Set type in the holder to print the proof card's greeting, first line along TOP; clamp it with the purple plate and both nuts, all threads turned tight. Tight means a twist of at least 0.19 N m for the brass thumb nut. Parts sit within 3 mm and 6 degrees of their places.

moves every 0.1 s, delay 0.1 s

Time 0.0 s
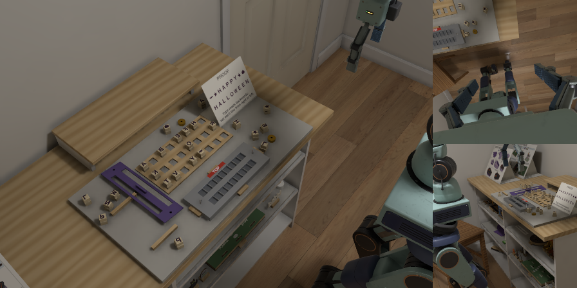C550 R594696485501600500559500581138e629598410

hold
B501501500
B503505499
B506511497
B509517496
B512521495
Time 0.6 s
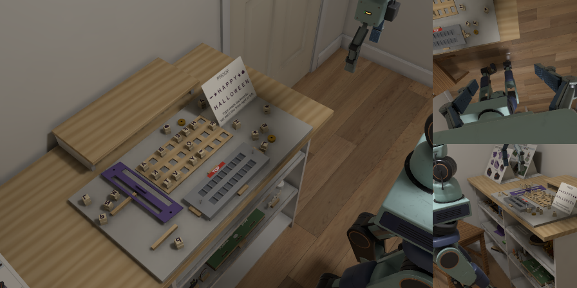C550 R592696484501600500559500580138e626598409

B514525494
B516529493
B518532492
B520534492
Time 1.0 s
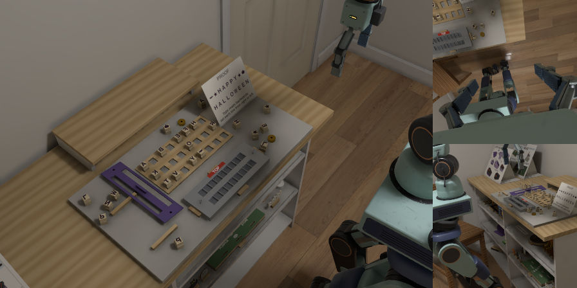C550 R582696480501600500561500579138e615598404

B521536492
B520536492
B520535491
B520534491
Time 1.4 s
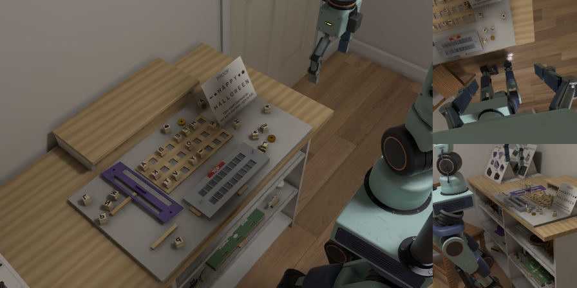C550 R567696474501600500563500578138e599598397

B519533492
B517530493
B515527494
B513523495
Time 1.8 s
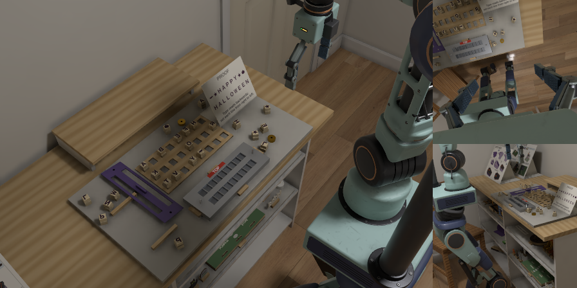C550 R554696468501600500565500576138e583598391

B510518496
B507513496
B504508498
hold
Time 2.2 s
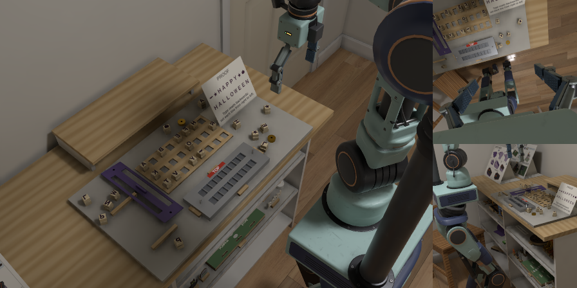C550 R546696466501600500566500575138e574598388

hold
R500501500
R494505501500503501500
R487512501500508501500
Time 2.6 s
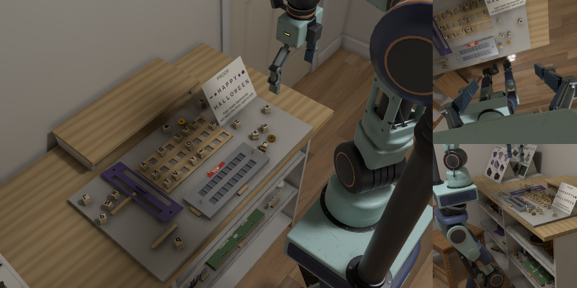C550 R545696465501600500566500575138e574598387

R476523502500515500500
R466532503500520500500
R460538504500524500500
R458539504500525501500
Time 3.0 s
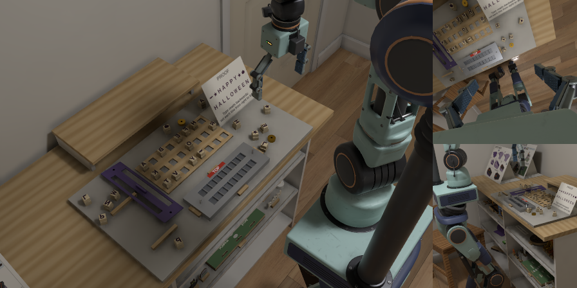C550 R535706466501600500580500560138e570598395

R457539504500525501500
R457540504500526501500
R457540504501526501500
R457540504501526501500
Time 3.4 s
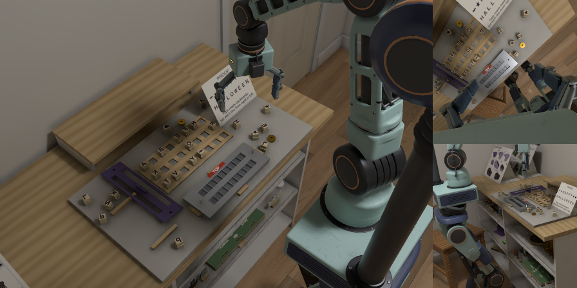C550 R517723468501600499597499525138e560602412

R458539504500525501500
R459538505500524501500
R464533505501521501500
R471527503501517501500
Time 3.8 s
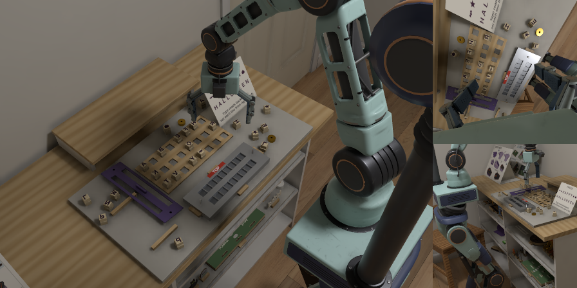C550 R499741470501600499599499487138e545611426

R481518502501512501500
R489511502501507501500
R494504501
R498501500500501501500
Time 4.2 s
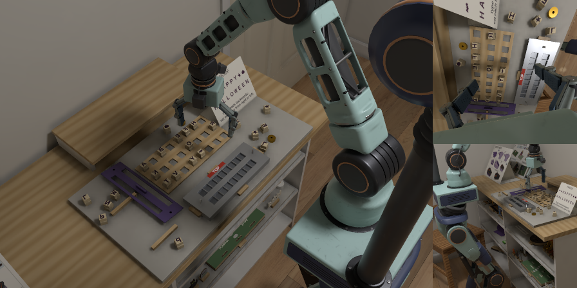C550 R490749471500600500595499468138e535617430

hold
hold
R498506498500505500460
R496513496500512499460
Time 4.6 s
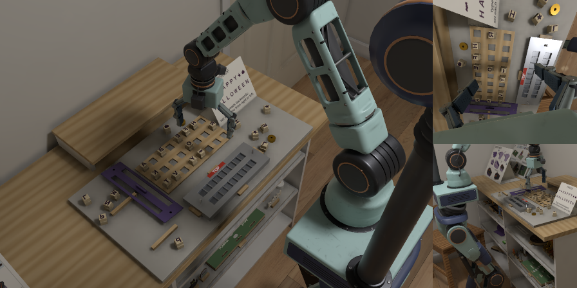C550 R489750471500600500594500467138e535617430

R493520494500520499460
R492523493500524500460
R493519494500519500460
R496512496500512500460
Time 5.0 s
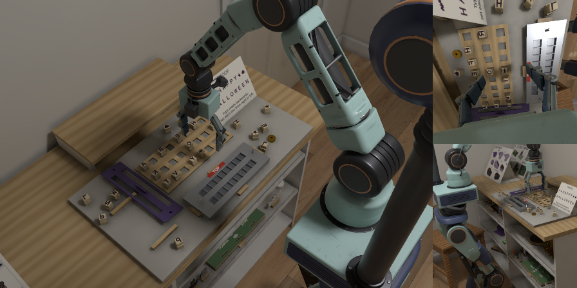C550 R486758469500600500582500443099e528621430

R498508498500506500460
R500505499500501500460
R500502500500500500468
hold
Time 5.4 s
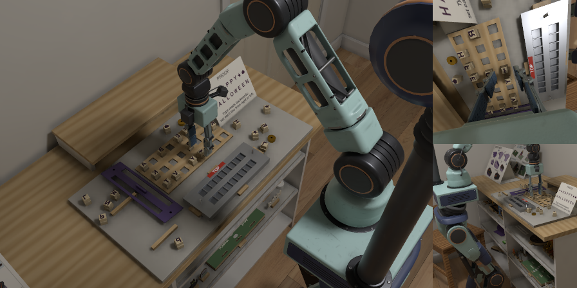C550 R485762468501600500575499434041e525623430

R500500500
hold
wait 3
R500507500500502500500
R500513500500503500500
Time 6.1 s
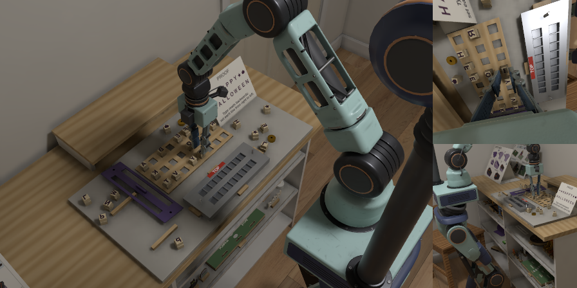C550 R485762468501600500575499434024e525624430

R500513501500502500500
R500509501500501500484
hold
hold
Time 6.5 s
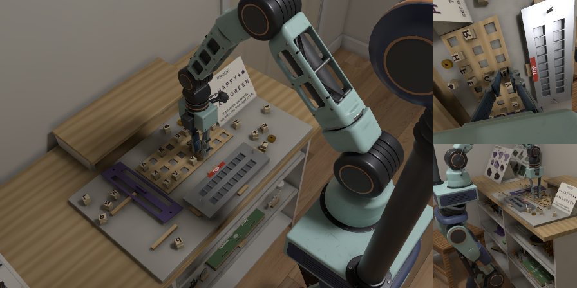C550 R485767468501600499573499432024e523627432

hold
hold
hold
R500498499
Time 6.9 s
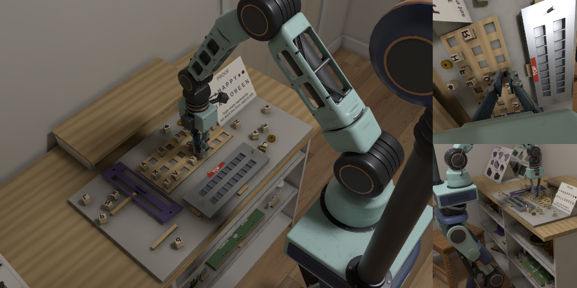C550 R485767468501600499573499432015e523627432

R500489499
R502477500
R511468499500500500500
R522467497500499500500
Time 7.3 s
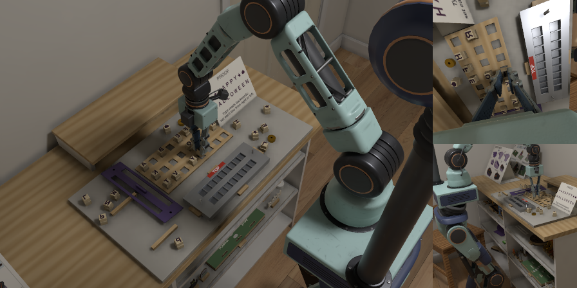C550 R485762468501600500573499432015e525623430

R539478496
R553491495500498500500
R553500495
R544503495500499499500
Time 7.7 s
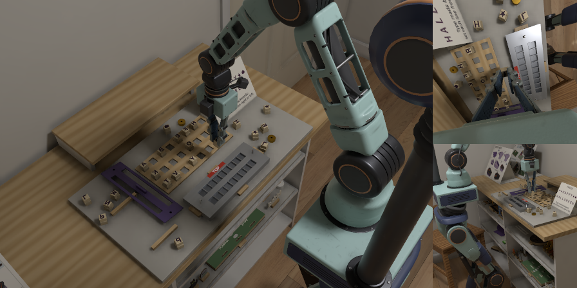C550 R501752466500600500574500433015e538613425

R528506497
R514508498500499499500
R506508499
R502507500
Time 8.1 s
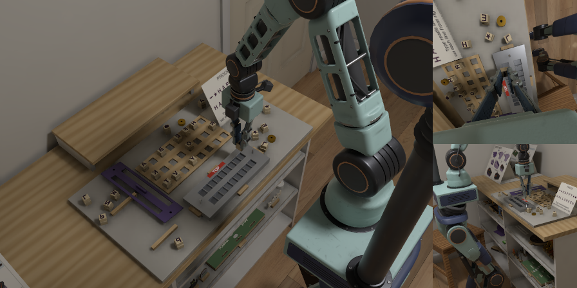C550 R515754464500600500575500434015e543611425

R500504500
hold
hold
hold
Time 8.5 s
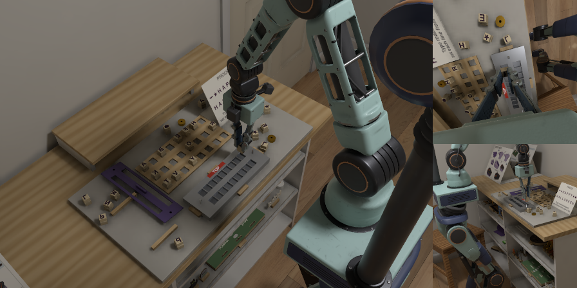C550 R515756464500600500575500434015e542612426

hold
R500509500
R500518500
R500518500
R500512500
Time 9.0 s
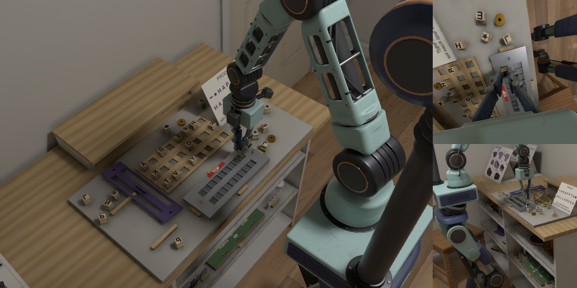C550 R515761464501600500575500434015e540614428

R500508499
R500507500
hold
hold
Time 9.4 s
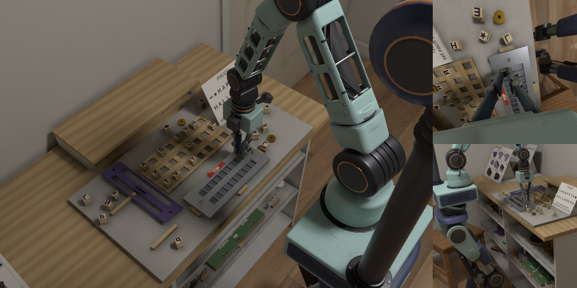C550 R515765464500600500575500434015e538616431

hold
R500501500500500500510
R500501500499500500509
hold
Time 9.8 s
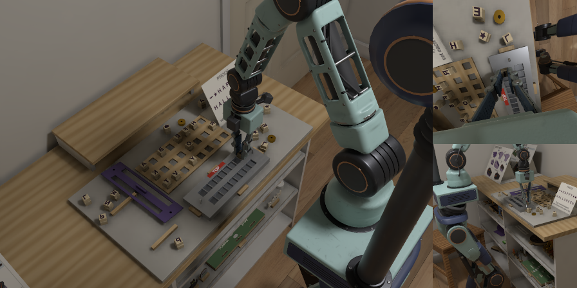C550 R515765464500600500576500434019e538617431

hold
R500495500e504497498
R500486500e509492493
R504481506500505500500e511490491
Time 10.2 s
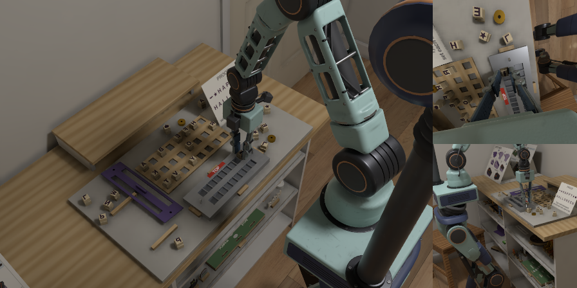C550 R515764464500600499575499434024e539616432

R510481517500515500500e510492494
R516486529500525500500e508498502
R520494538500533500500e504504510
R521501539500534499500e499509515
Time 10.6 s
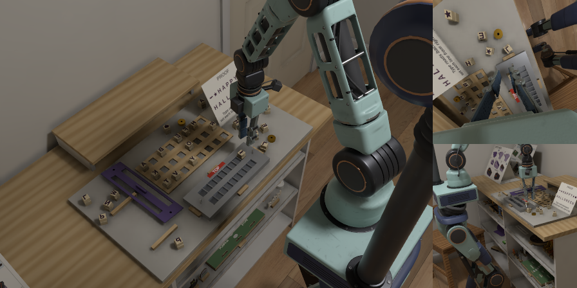C550 R520756473500600500555500416024e543613429

R518506533500529499500
R512508522500520500500
R507509512501511500500
R502508505501504500500
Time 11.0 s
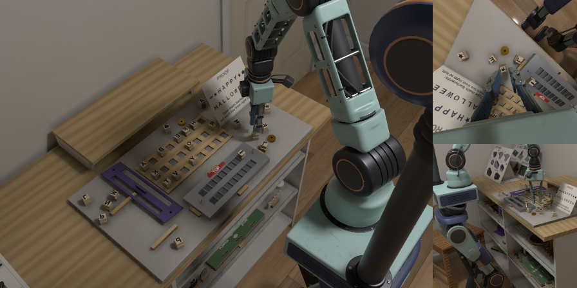C550 R527759485500600499519499402024e543617436

R500508501
R500506500
hold
hold
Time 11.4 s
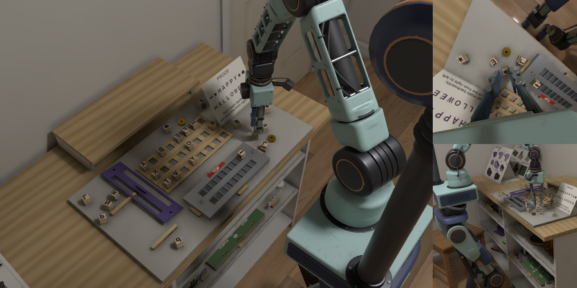C550 R527762486500600499517499402024e542619439

hold
hold
R500506500500502500500
R500513500500503500500
R500513499
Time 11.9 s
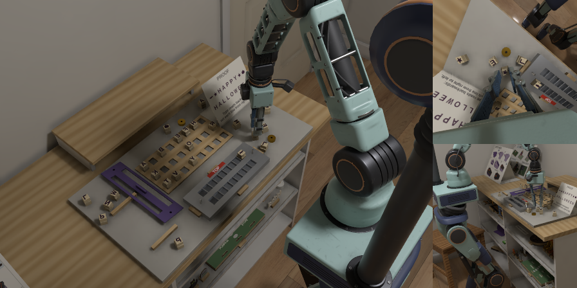C550 R527764486500600500516499401024e541620439

R500509500500500500484
hold
hold
R500500500
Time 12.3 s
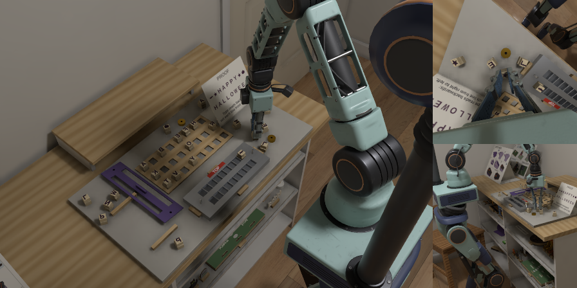C550 R527767486500600499515499401015e540622442

hold
hold
R500498500
R500488500
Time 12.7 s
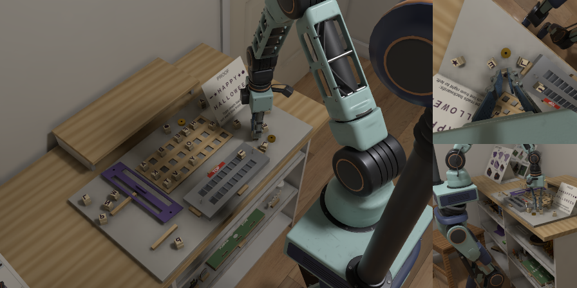C550 R528767486500600499515499401015e540622442

R499478499500498500500
R498473496500487500500
R497473493500473500500
R495480491500462500500
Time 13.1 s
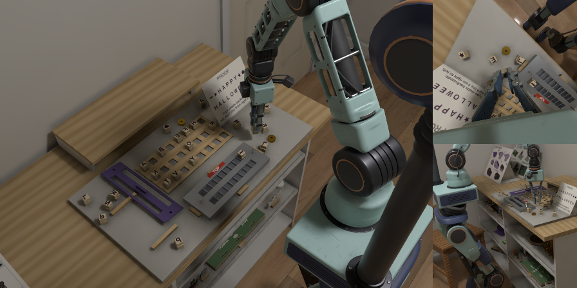C550 R527757485500600500529500404015e543618436

R493488490500456500500
R493494489500453499500
R493496489500452500500
R493498489499453500500
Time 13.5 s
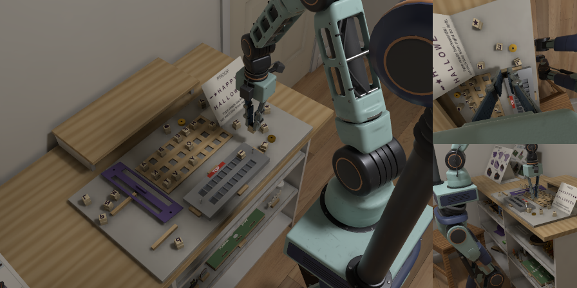C550 R524752480501600500583499444015e548613432

R493499489499453500500
R493500488500452500500
R494500488500452501500e512498503
R494500489500452501500e512499505
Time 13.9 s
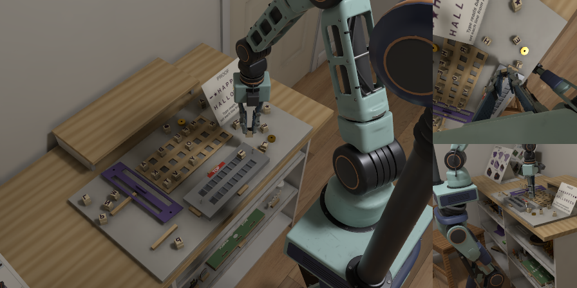C550 R521752475501600500599499513015e552612433

R493500489500452500500e510500504
R493500488500452500500
R493500489500453500500
R493500489500453500500
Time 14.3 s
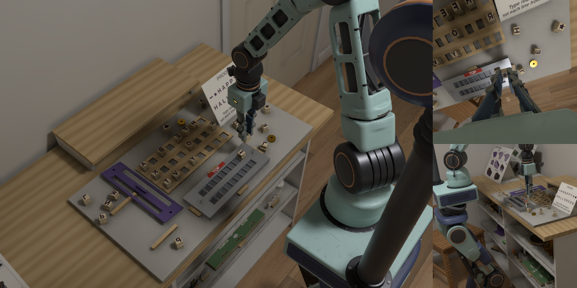C550 R518752470500600500565500576015e556612434

R493501488499453500500
R494501488499452500500
R494501489500452501500
R493502489500452501500
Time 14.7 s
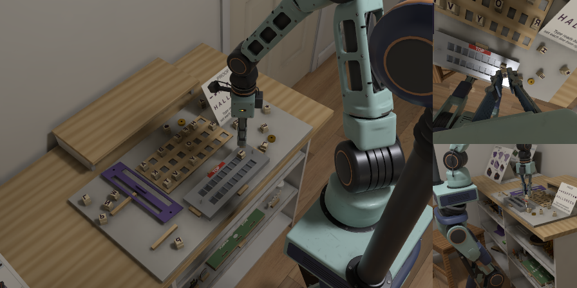C550 R515752465501600499499501600015e559612436

R493502489500453500500
R494503490500459500500
R495504492500467501500
R497504494500478501500
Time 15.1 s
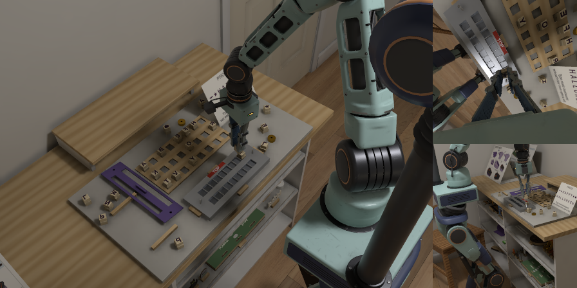C550 R512753461501600500438501578015e561614439

R498505497500486500500
R499506499
R500506500500499500500
hold
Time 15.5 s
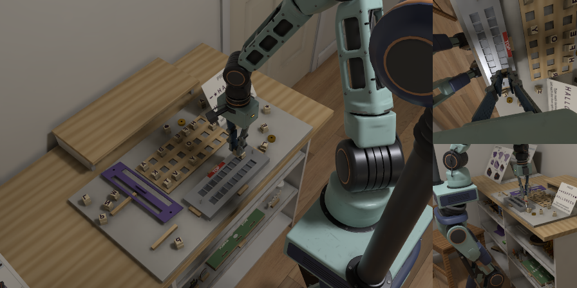C550 R512756460500600500425501566015e561616441

R500501500500500500500
hold
hold
R500509500
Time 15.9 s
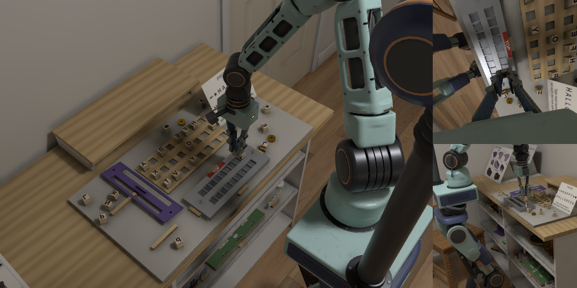C550 R512756460500600500424501566015e561616442

R500517500e493510511
R500517501e493509510
R500512501501500500500e493506507
R500509500e494504504
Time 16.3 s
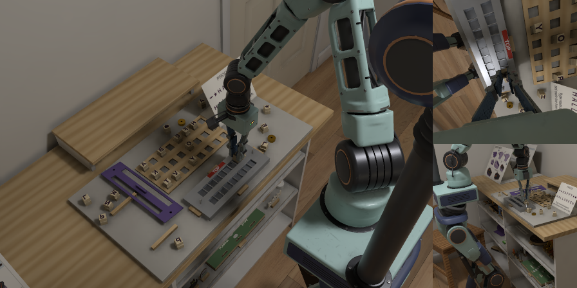C550 R512762460501600500425501566015e558619445

R500508500
hold
hold
R501500500
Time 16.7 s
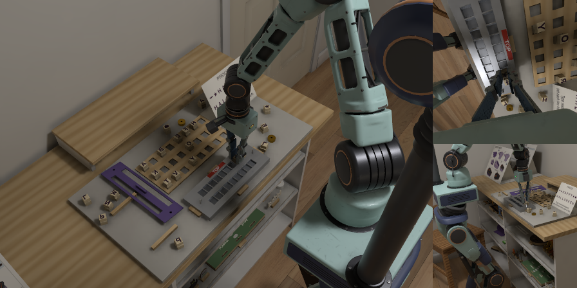C550 R511765460500600500424500566015e556621447

hold
R501500500500500500510
R501500500500500500509
hold
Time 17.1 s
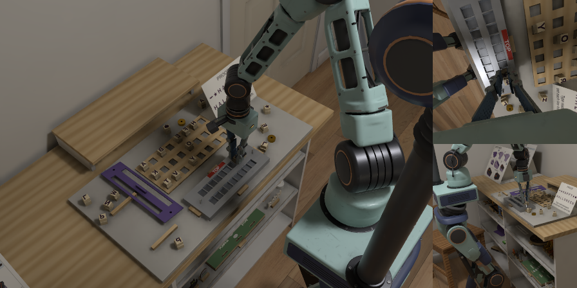C550 R512765460500600500424500566017e557621447

hold
R499499500
R499491500
R500483501500502500500
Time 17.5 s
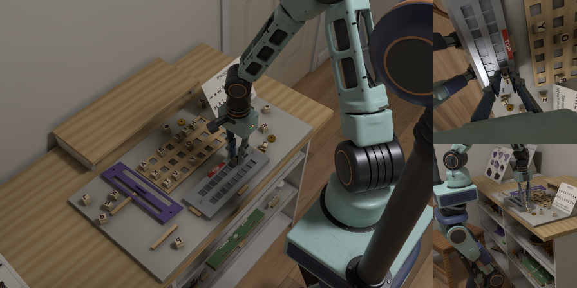C550 R512765460500600500424500566024e557621447

R501481509500512500500
R501484518500524500500
R500490527499534500500
R501496530499540500500
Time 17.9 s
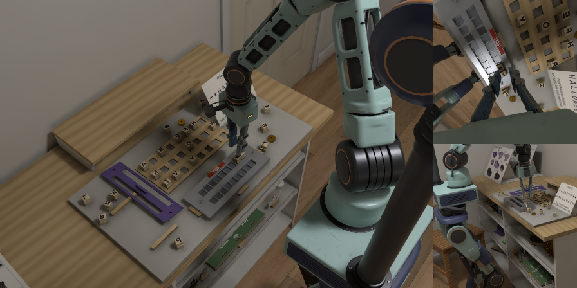C550 R512757465500600500443500582024e560617443

R501499532500543500500
R501500532500543500500
R501500532500543500500
R501500532500543500500
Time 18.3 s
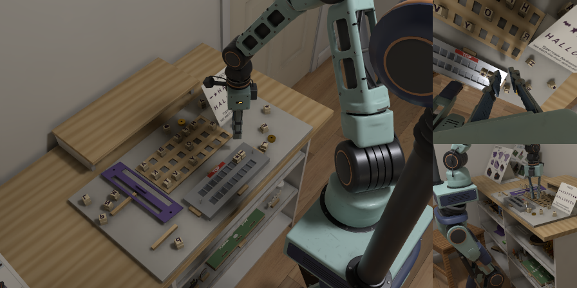C550 R512756479500600499505501600024e558619445

R501501531501542499500
R502502530501540499500
R501504526501534500500e494509509
R501506520500527500500e496509509
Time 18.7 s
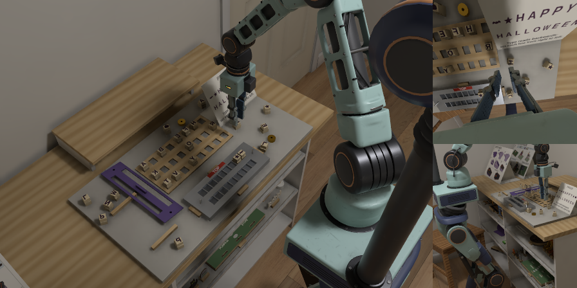C550 R513757492501600500562500578024e553622448

R501508513500518500500
R500509507501509500500
R500508503501504500500
R500506500
